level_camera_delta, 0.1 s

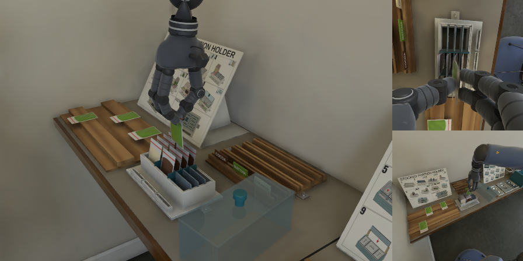R -48 332 781, -11 99 -1, -83 -9 -54, 0, tips 0 -12 175, 15 10 177, -15 10 177. Base. Camera 518, 0 44 90, 100 1 0

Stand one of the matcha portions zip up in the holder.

R541501475497500503500t500505499i500497499m500497499 B500500500
